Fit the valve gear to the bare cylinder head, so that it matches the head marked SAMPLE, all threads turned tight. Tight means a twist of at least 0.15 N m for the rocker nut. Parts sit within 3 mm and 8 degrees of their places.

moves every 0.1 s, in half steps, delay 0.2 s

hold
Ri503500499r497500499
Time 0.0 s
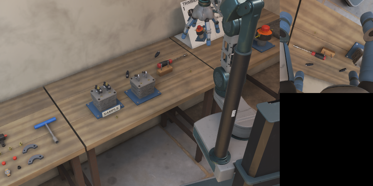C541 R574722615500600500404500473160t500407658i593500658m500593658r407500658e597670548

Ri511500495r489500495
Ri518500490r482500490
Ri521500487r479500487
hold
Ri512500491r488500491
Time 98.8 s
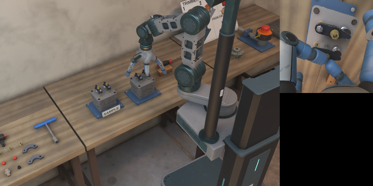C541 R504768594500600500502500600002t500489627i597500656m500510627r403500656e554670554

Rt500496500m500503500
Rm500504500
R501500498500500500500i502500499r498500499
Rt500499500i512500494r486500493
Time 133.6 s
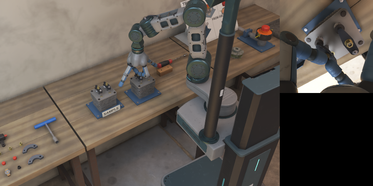C541 R494768587500600500561500421002t500489627i619500643m500510627r383500644e557671572

R500500500500614500500i493500505r507500505
R500500500500614500500r507500504
R500500500500612500500i496500503r507500504
R500500500500612500500r507500504
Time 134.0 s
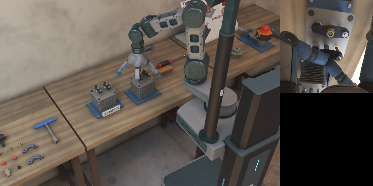C541 R494768587500600500483500401002t500489627i610500649m500510627r391500650e556670569

R500500500500614500500i499500500r507500504e490500476
R500500500500614500500i502500499
R500502500500612500500
R500502500498612499500
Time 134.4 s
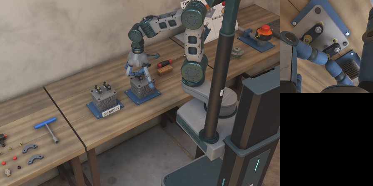C541 R494768587500600500416500446002t500489627i607500652m500510627r399500654e555670565

R500500500498614499500
R500502500500614500500
R500502500500612500500
R500502500500612500500
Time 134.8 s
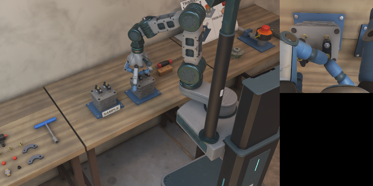C541 R494768587500600499404500527002t500489627i608500651m500510627r402500656e553670561

R500502500500614500500
R500502500500614500500
R500502500500612500500
R500500500500606500500m500496496
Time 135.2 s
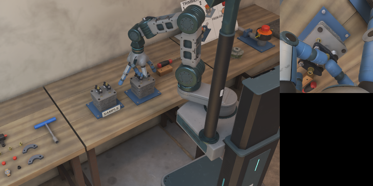C541 R494768587500600500455500590002t500489627i609500651m500510627r402500656e551670557

R500500500500568500500t500501499m500499499
Rt500499500m500501500
Rt500496500m500503500
Rt500496500m500504500
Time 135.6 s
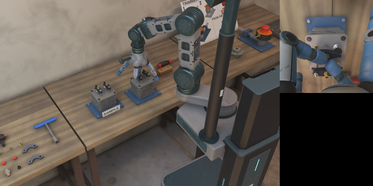C541 R494768587500600500524501597002t500489627i609500651m500510627r402500656e549670553

Ri506500495r489500494
Ri511500492m500502500r485500491
Rr485500491
R500500500500492500500i509500492r487500490
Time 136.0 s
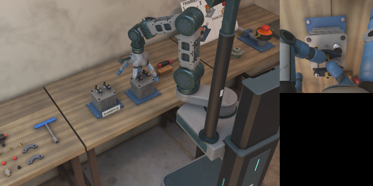C541 R494768587499600500525500597009t500486627i610500650m500514627r400500655e549670553

R500500500500454500500r489500491
R500500500500412500500i505500496
R500500500500390500500r495500495
R500500500500386500500r497500497
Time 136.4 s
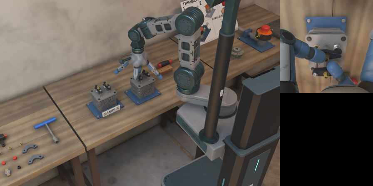C541 R494768587500600500512500599010t500485627i621500641m500515627r381500643e549670554

R500500500500386500500
R500498500500388500500
R500498500500388500500
R500500500500388500500
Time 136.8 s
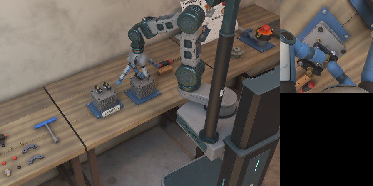C541 R494768587500600500435500576010t500485627i623500639m500515627r377500638e552670558

R500500500500386500500
R500500500500386500500
R502500501500388500500
R500500500500388500500
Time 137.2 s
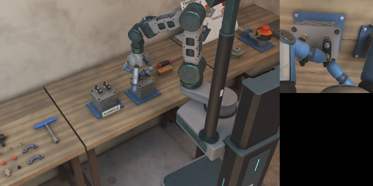C541 R494768587500600500400500503010t500485627i624500639m500515627r376500638e554670563

R500500500500388500500
R500500500500388500500
R500500500500386500500
R500500500500386500500
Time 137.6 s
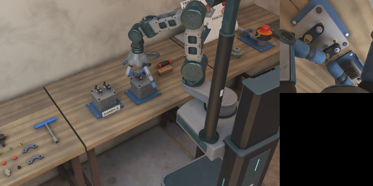C541 R494768587500600500431500428010t500485627i624500639m500515627r376500638e555670567

R500500500500388500500
R500500500500388500500t500505500m500495500
R500500500500386500500
R501500498499394502500t500505500m500495500
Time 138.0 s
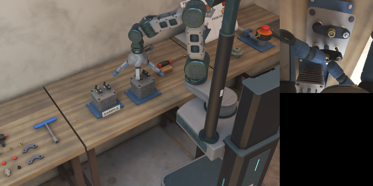C541 R494768587501600500497500400010t500485627i624500639m500515627r376500638e556671571

R501500498499434502500t500501500m500499500
R502502501502476501500t500501498m500498498r501500501
Rt500502497i497500502m500497496r505500504
R500502500500502500500i495500504m500498497r506500505
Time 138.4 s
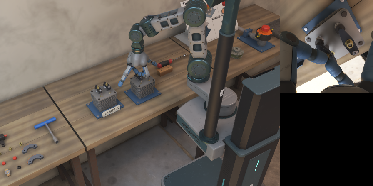C541 R494768587500600500568500427002t500490628i624500639m500511628r376500638e557671573

R500500500i493500506m500497498r507500505
Ri493500505r506500505
R500500500500508500500t500503498i493500505m500496497r505500504
R500500500500542500500i494500505m500495497r504500503
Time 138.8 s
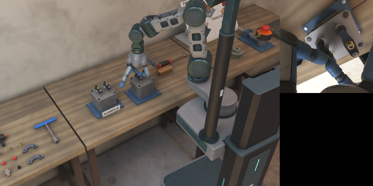C541 R494768587500600500571500430002t500489627i619500642m500511627r382500643e557671573

R500500500500580500500t500504497i496500503m500495496r505500503e497498483
R500500500500598500500
R500500500500602500500i500500499m500494495
R500500500500602500500t500505496i499500500m500493494r501500501
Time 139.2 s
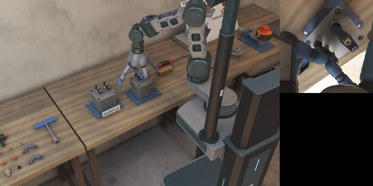C541 R494768587500600500547500412002t500490627i612500648m500510627r388500647e557671572

R500500500500602500500
R500500500500602500500i498500502m500492493r501500501
R500500500501600498500t500506495i498500502r502500502
R500500500501600498500
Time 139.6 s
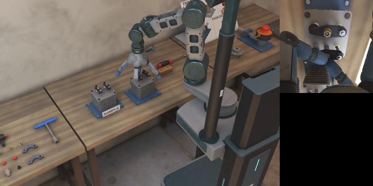C541 R494768587500600500474500403002t500490627i610500649m500510627r390500649e556670569

R500500500500602500500i497500501m500491492r503500502
R500500500500602500500
R500500500500602500500t500507494i497500501m500490491r501500500
R500500500500602500500t500507493i497500502m500489490r502500501
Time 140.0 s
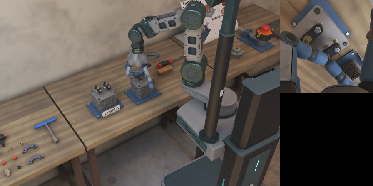C541 R494768587500600500415500447001t500490628i608500651m500510627r392500651e555670565

R500500500500602500500i497500502r503500502
R500500500500600500500
R500500500500600500500t500508492i497500502m500488488r504500502
R500500500500602500500
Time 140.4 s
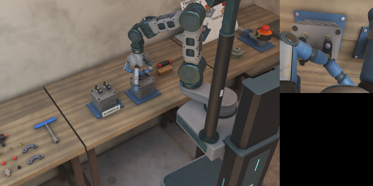C541 R494768587500600500402500519001t500490628i604500652m500510628r395500652e553670562

R500500500500602500500t500509492i497500502m500487488
R500500500500602500500t500509491i497500501m500487487r503500501
R500500500500598500500
R500500500500576500500i498500501r503500501
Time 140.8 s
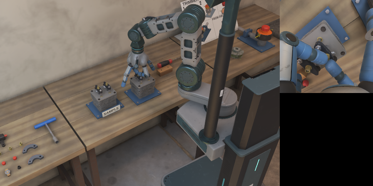C541 R494768587500600500441501581001t500490628i601500654m500510628r399500654e551670558

R500500500500552500500
R500500500500542500500
R500500500500540500500
R500500500502540501500
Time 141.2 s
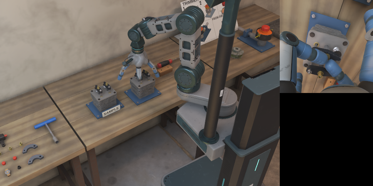C541 R494768587500600499491501600001t500490628i599500655m500510628r402500655e550670555

R500500500502540501500
R500500500500540500500
R500500500498540499500
R500500500500540500500
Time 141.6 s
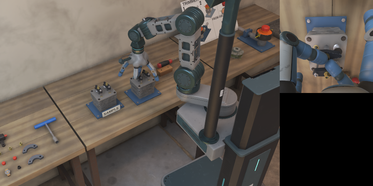C541 R494768587500600500525500597001t500490628i598500656m500510628r403500655e549670553

R500500500500540500500
R500500500500538500500
R500500500500538500500
R500500500500540500500
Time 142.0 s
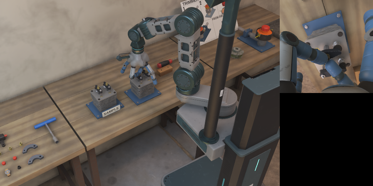C541 R494768587500600500553500585001t500490628i598500656m500510628r403500655e548670552

R500500500500540500500
R500500500500540500500
R500500500500540500500
R500500500500540500500
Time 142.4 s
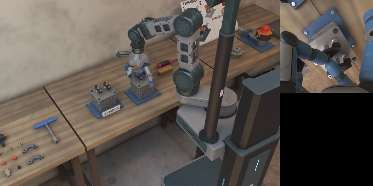C541 R494768587500600499575501566001t500490628i598500656m500510628r403500655e547670551

R500500500500540500500
R500500500500540500500
R500500500500540500500
R500500500500540500500
